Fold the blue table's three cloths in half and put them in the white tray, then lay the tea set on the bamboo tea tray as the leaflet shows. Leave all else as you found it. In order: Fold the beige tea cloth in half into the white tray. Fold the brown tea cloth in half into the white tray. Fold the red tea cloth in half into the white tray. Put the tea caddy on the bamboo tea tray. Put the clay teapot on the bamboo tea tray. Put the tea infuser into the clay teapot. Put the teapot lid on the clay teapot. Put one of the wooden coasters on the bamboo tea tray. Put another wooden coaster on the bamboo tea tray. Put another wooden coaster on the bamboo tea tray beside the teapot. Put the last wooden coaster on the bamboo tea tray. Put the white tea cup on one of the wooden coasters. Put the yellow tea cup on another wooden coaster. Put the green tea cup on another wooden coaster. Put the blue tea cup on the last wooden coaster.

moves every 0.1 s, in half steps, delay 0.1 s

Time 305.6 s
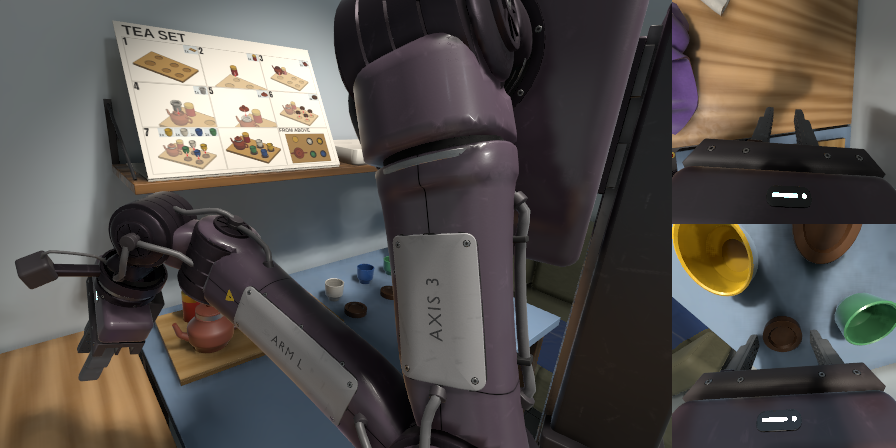C518 R571623530497598517402501478074e584562431 L427581347449586508450464579029e525560295

R501504498
hold
hold
hold
hold
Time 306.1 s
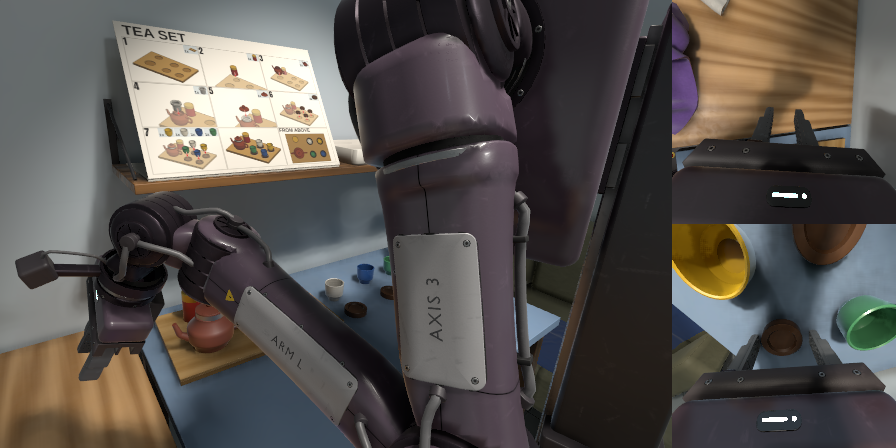C518 R571624529497598517402501478071e585561432 L427581347449586508450464579029e525560295

R501498498500500500493
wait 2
R500498500500500500493
R501498498500500500493
R501498498500500500493
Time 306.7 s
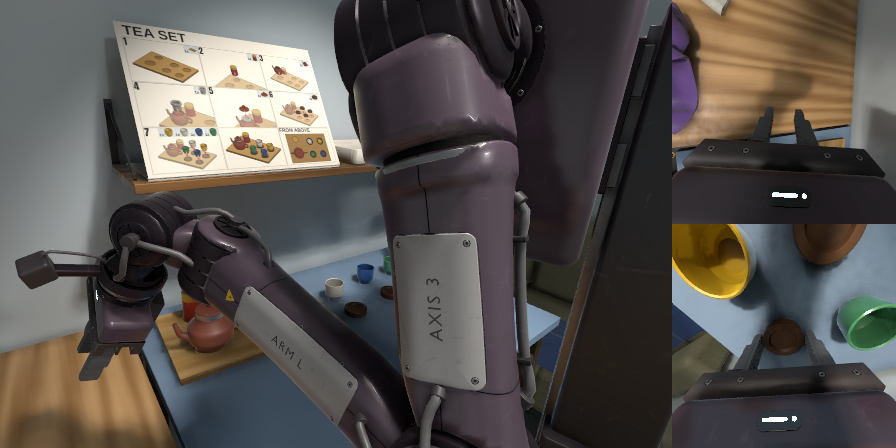C518 R571624530497599517402501478060e585561432 L427581347449586508450464579029e525560295

hold
hold
R501498498500500500493
R499498497500500500504
hold
R501498498
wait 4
R501486498
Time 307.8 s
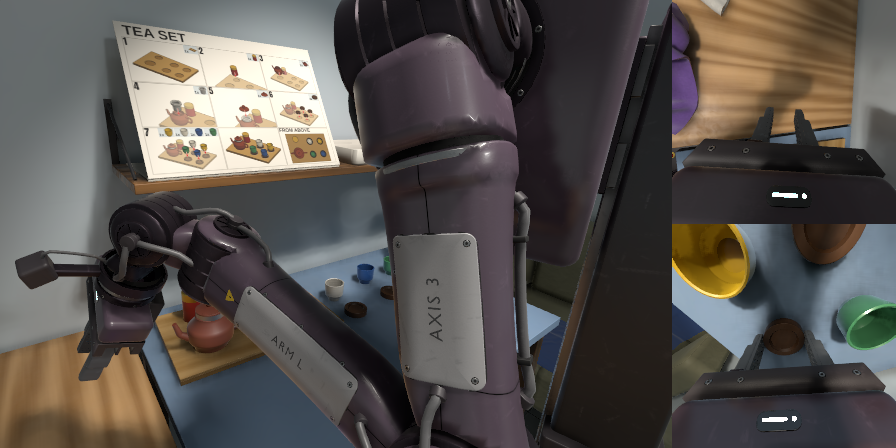C518 R571624530497599517402501478057e585561432 L427581347449586508450464579029e525560295

R502472496
R500460496
R496452489502498501500
R492450465508492501500
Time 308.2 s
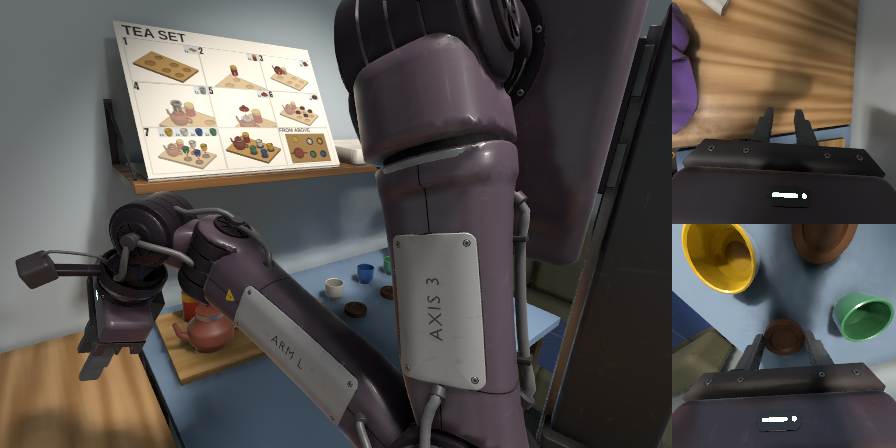C518 R571619529497599517402501478057e583562431 L427581347449586508450464579029e525560295

R489452442512486503500
R478464428511482505500
R465478422507480503500
R451488419504478502500
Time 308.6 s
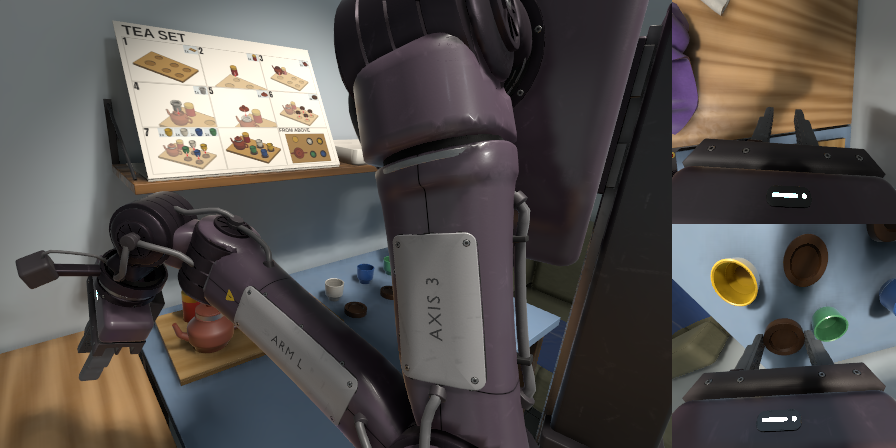C518 R568609519493597524405501469057e580564417 L427581347449586507450464579029e525560295

R441492418502474501500
R433496421502474501500
R426498427501474503500
R421500431499476502500
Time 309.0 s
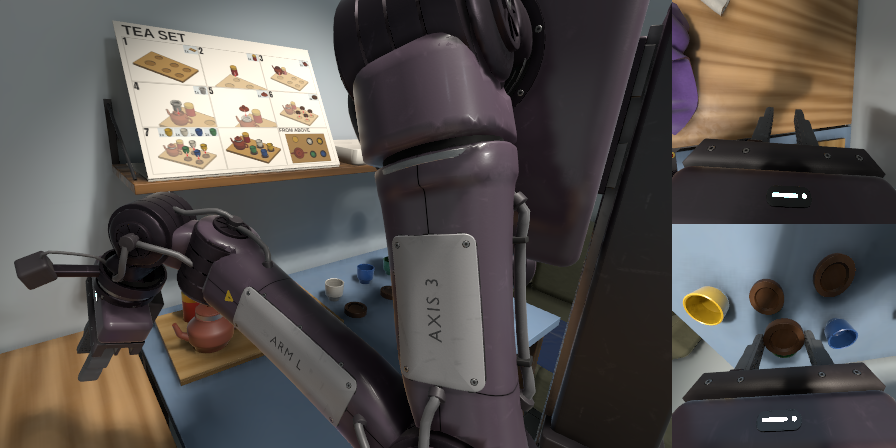C518 R555607501488596525412501452057e580564401 L427581347449586508450464579029e524560295

R419500437499476502500
R417500440499476502500
R416498442500478500500
R416498442500480500500
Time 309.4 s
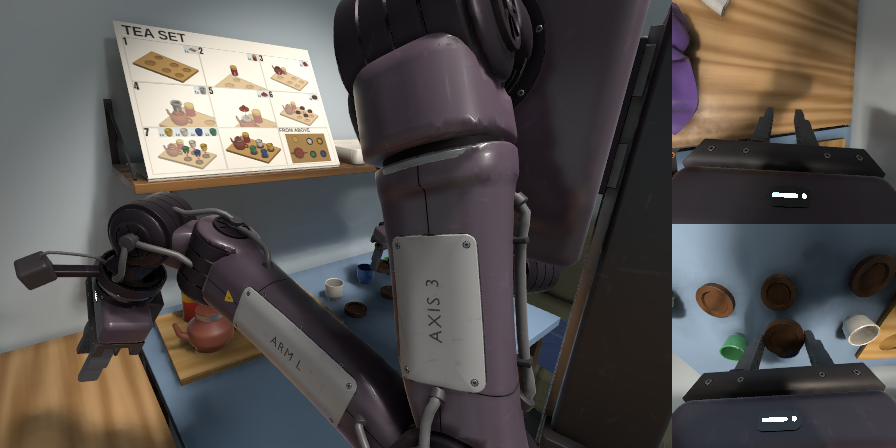C518 R536607486483596522423501436057e586563396 L427581347449586508450464579029e524560295

R416500444499480502500
R417500445499478502500
R417498447500478500500
R417500451498480499500
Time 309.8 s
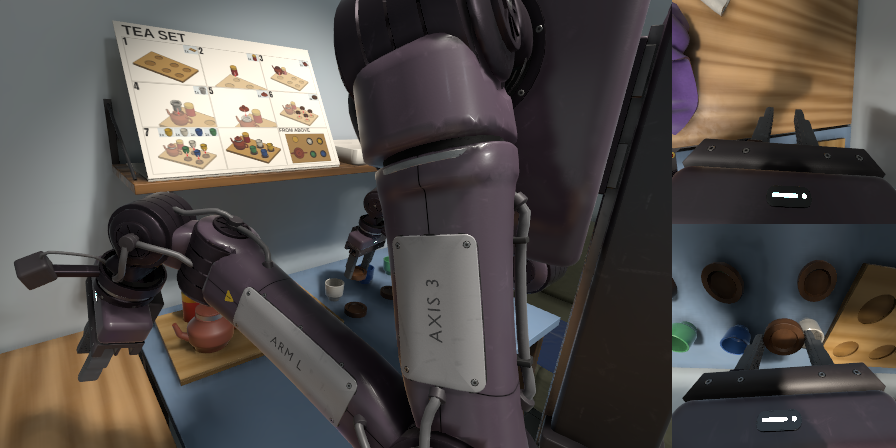C518 R517607474480596519434501425057e592563401 L427581347449586508450464579029e525560295

R414502457498480499500
R408504460498480499500
R403506467498480499500
R403510471497480497500
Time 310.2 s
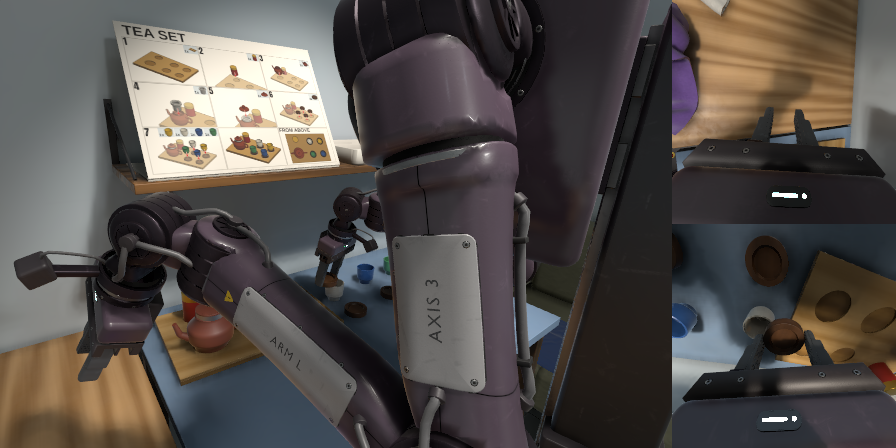C518 R497608464479597515447501415057e586564411 L427581347449586508450464579029e525560295

R406512475497482497500
R412510480497484497500
R422510482497486497500
R432512485499488497500
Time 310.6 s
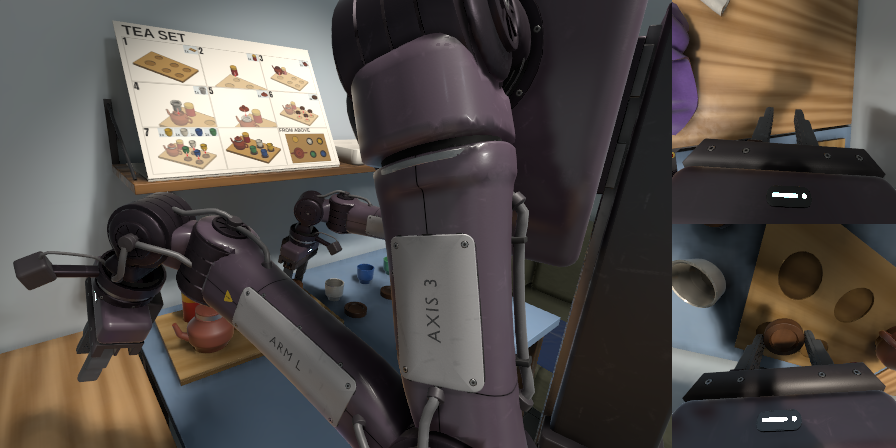C518 R476611459480598510459501409057e570563420 L426581347449586508450464579029e525560295

R443512485498490499500
R451512487498492499500
R457514489499492497500
R461516489499494497500
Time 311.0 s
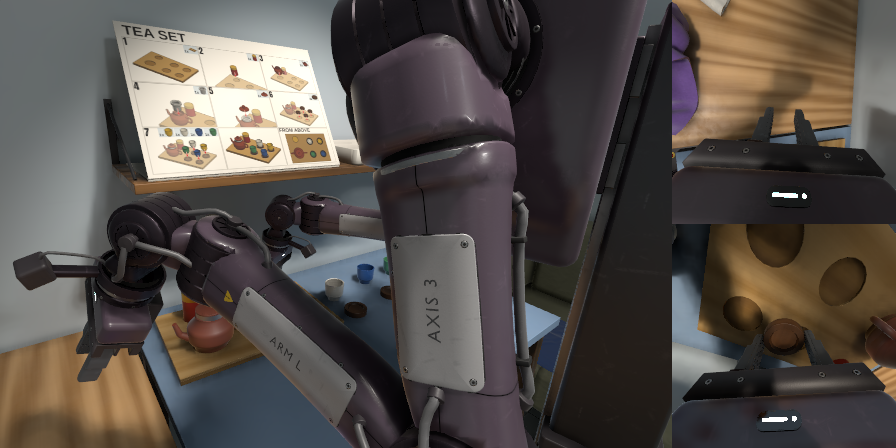C518 R462614455482598507466500406057e558559424 L427581346449586508450464579029e525560295

R467516491498496499500
R478512495500498500500
R488508497500498500500
hold
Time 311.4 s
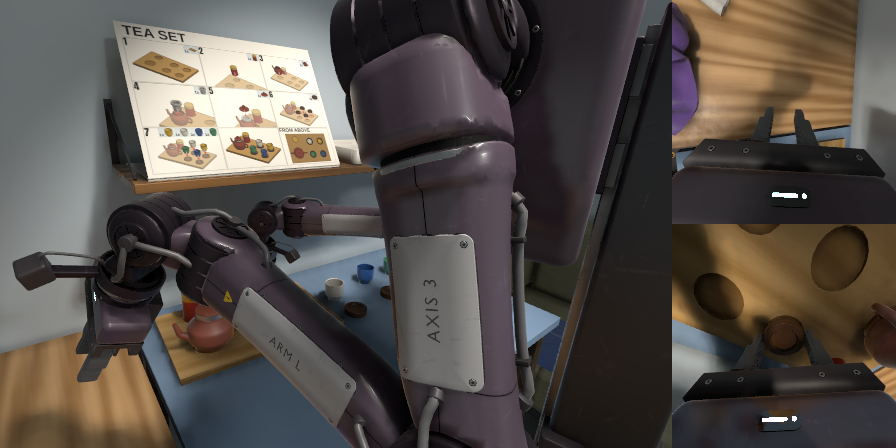C518 R454618454484599506470501405057e550555427 L426581346449586508450464579029e525560295

hold
hold
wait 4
R504500502
hold
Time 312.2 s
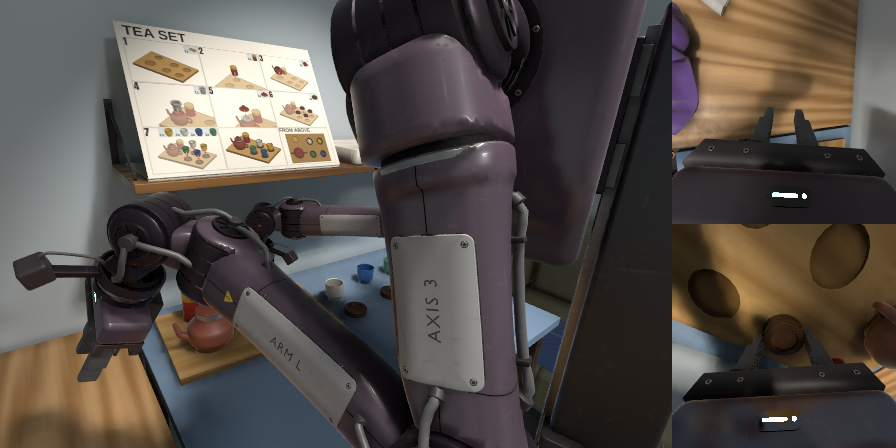C518 R454619453484599505470500404057e549555427 L427581346449586508450464579029e525560295

hold
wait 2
R504500500
R504504500501500498500
R504506500
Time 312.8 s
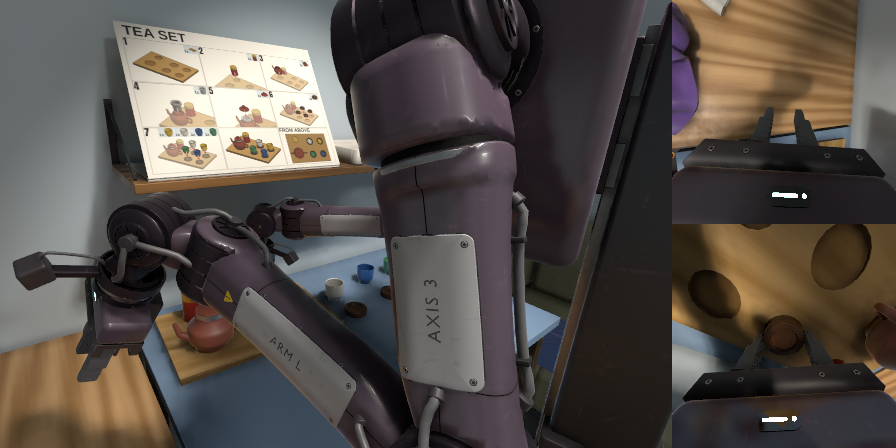C518 R454619454484599505470500404057e549555427 L427581346449586508450464579029e525560295

R502504501
R502504501
R502504501
R503506499
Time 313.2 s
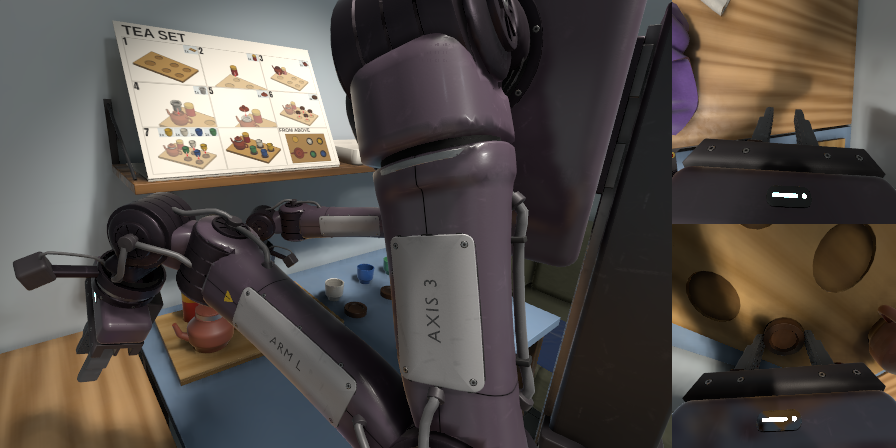C518 R454621454485599506470501404057e549555427 L426581346449586508450464579029e525560295

R503504499
R503502499e498496510
hold
hold
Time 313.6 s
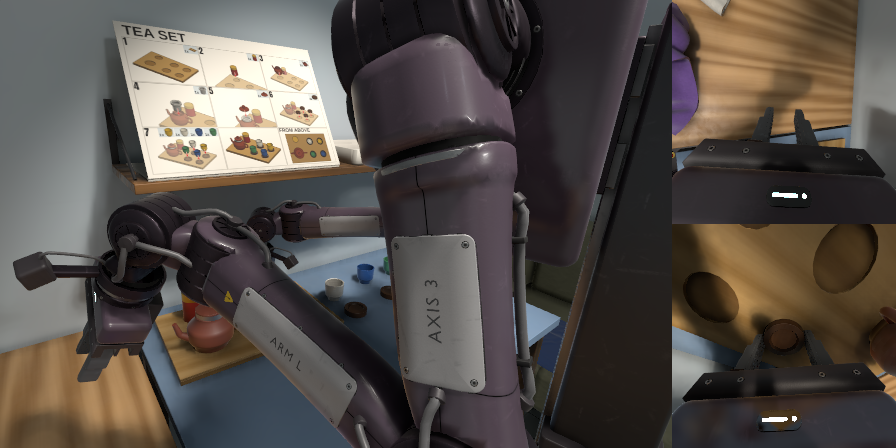C518 R454622454484599506470501404057e549555428 L427581346449586508450464579029e525560295

hold
R504502502500500500511
hold
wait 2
R502502496
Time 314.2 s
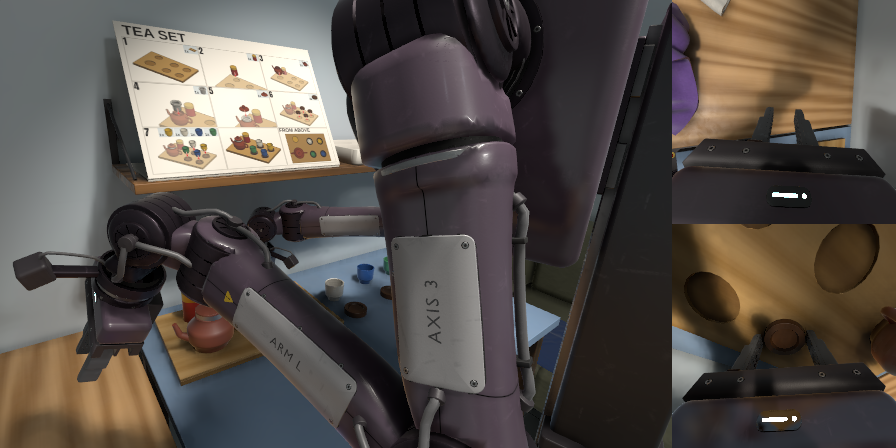C518 R454622454484599505470501405068e549554428 L427581346449586508450464579029e525560295

hold
hold
R502492496
R502484496
R503474499
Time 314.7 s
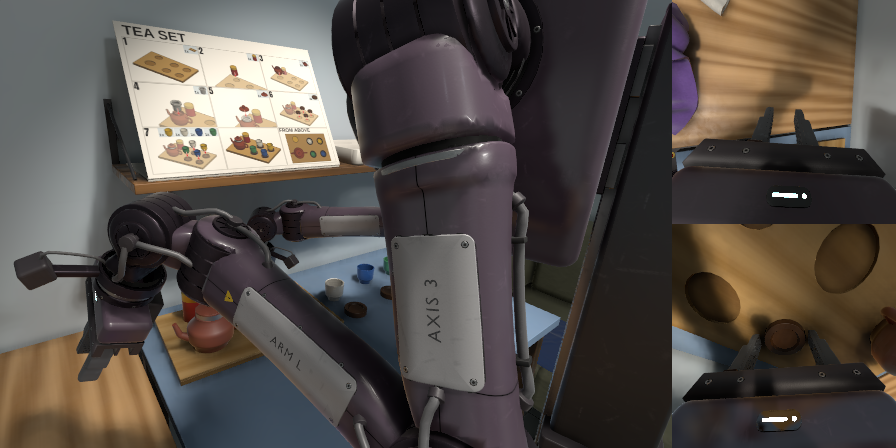C518 R454621454484599505471500404068e549555428 L427581347449586508450464579029e525560295

R513470500502502501500
R541470506503506503500
R573474513501510507503
R595478519501514507500
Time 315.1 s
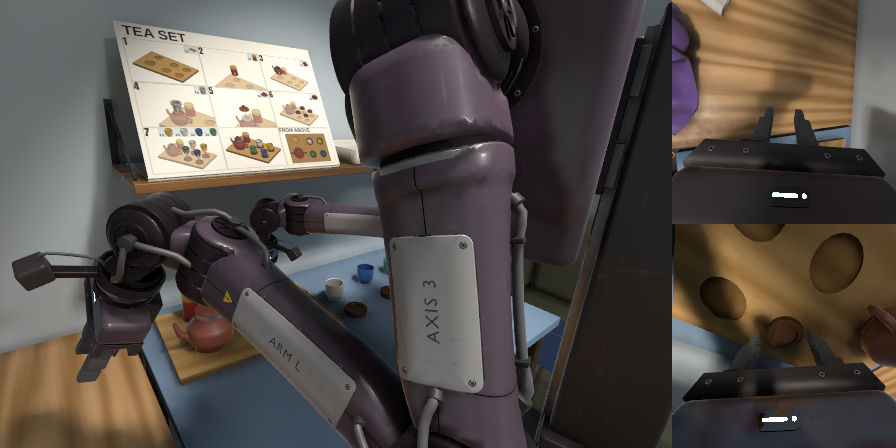C518 R458615454483598507469501405068e554557426 L426581346449586508450464579029e525560295

R603482520502516505500
R600486521500516504500
R595488523501518503500
R592490524502520501500
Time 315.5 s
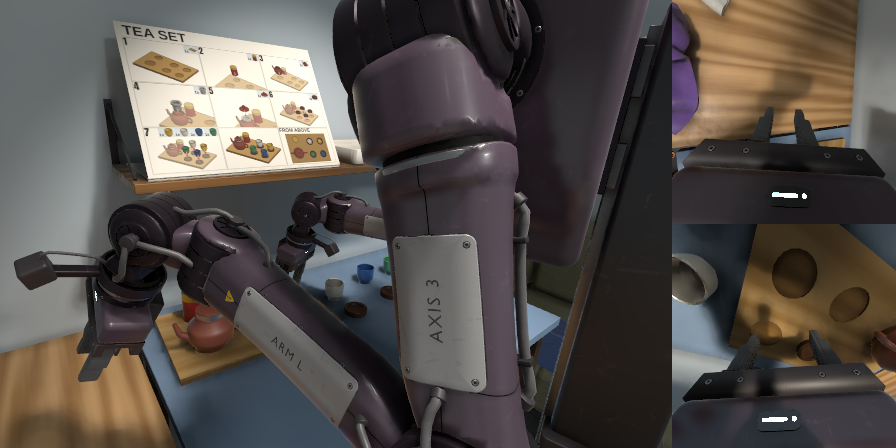C518 R479611458479597510458500409071e573564419 L427581346449586508450464579029e525560295

R593490527500520500500
R594492530500520500500
R593494532500522500500
R592496535500524500500
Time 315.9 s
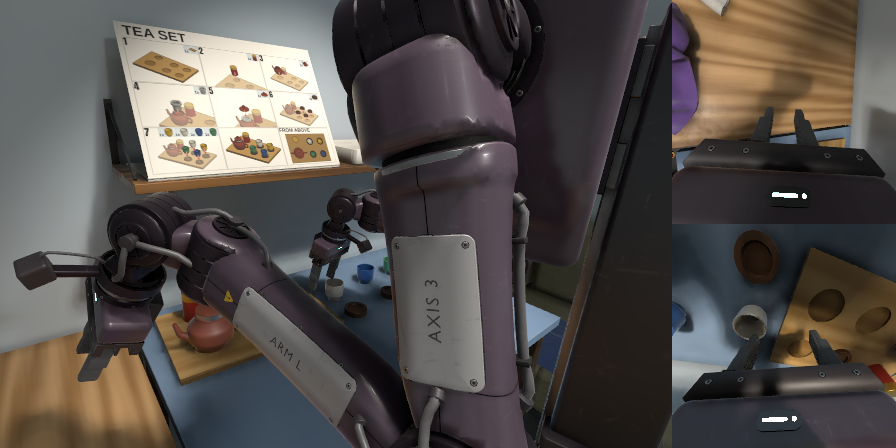C518 R500609464480597513445500417071e586565410 L427581347449586508450464579029e525560295

R588498538500526500500
R590500543501528498500
R592502549501530498500
R594502549498532499500
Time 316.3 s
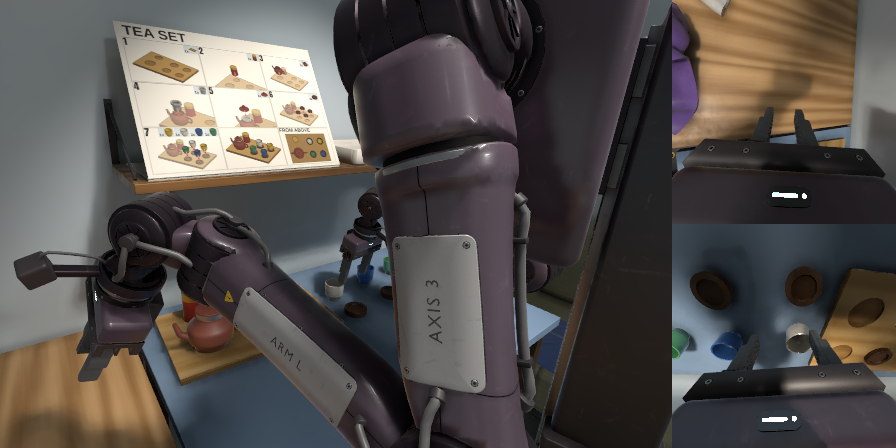C518 R520609473483597517429500430071e592563401 L427581347449586508450464579029e525560295

R594502549498534499500
R589504550499534497500
R587504551499532497500
R580504545499532497500
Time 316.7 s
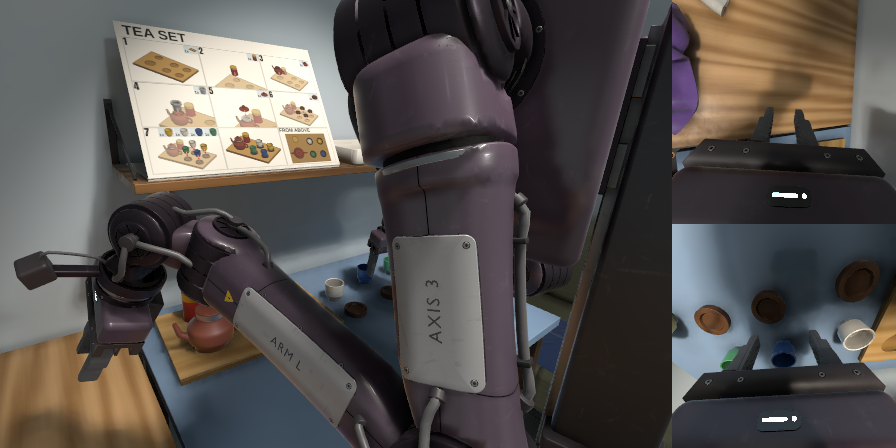C518 R540609484489597519413500450071e589563395 L427581347449586508450464579029e524560295

R576506541499532497500
R568510538496530498500
R562516533496528498500
R549524527496524498500
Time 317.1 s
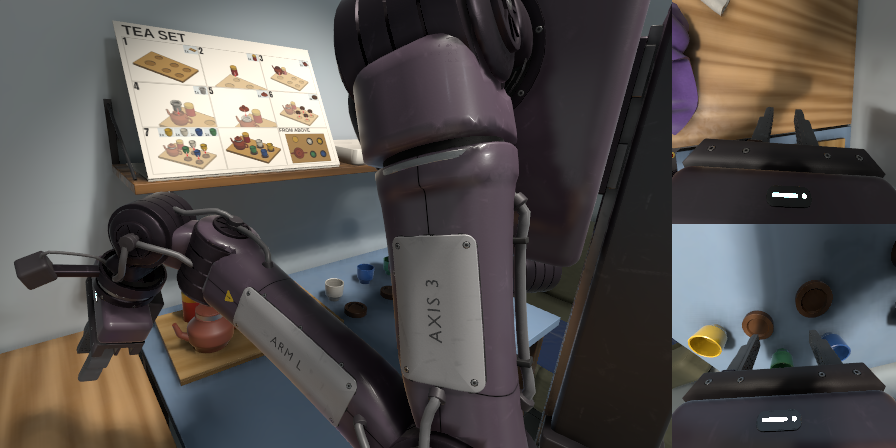C518 R557611494494598519404500472071e585563398 L427581347449586508450464579029e524560295

R541530521496520498500
R524530511498512499500
R510528502500504500497
R504526500500500500497
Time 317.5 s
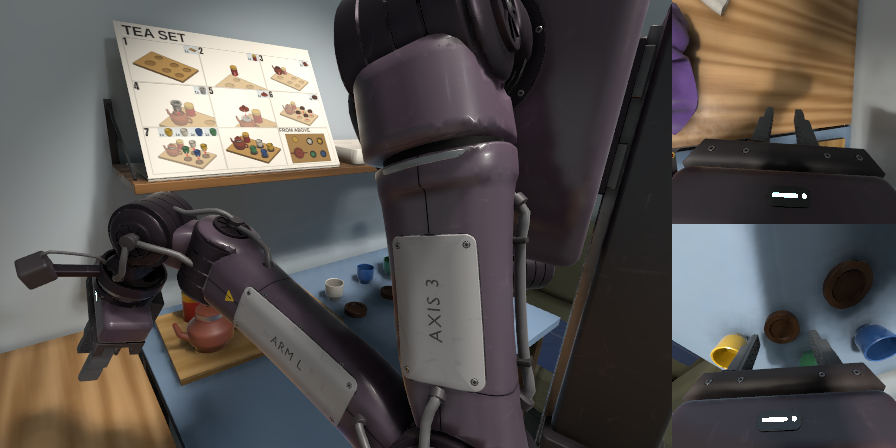C518 R566618498498599517401500486071e586564401 L427581347449586508450464579029e525560295

R503524499500500500497
R501520498
R501514498
hold
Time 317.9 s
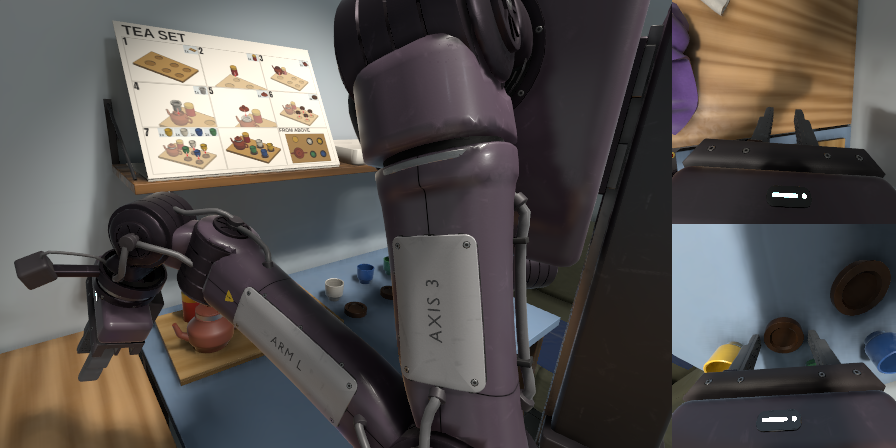C518 R566623498498599517401500487068e588564402 L427581347449586508450464579029e524560295

R500500500
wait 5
R501498498
hold
hold
R501500498500500500493
hold
hold
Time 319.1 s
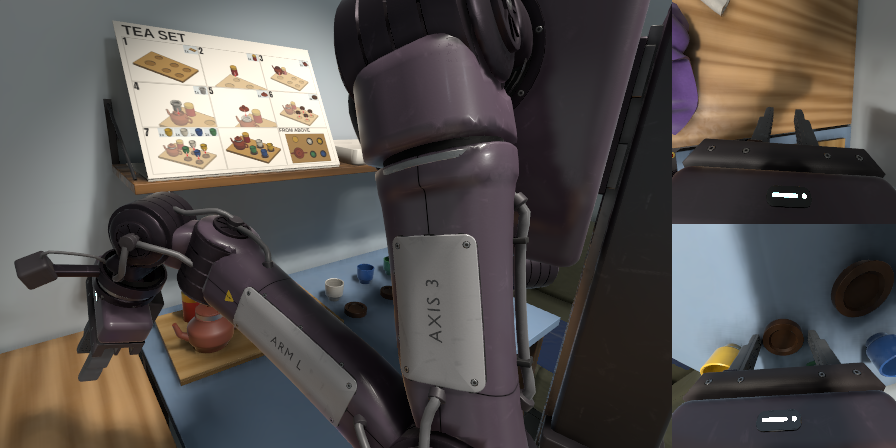C518 R566624499498599517401500487068e588564402 L427581347449586508450464579029e524560295

R501498498
hold
R501498498500500500493
hold
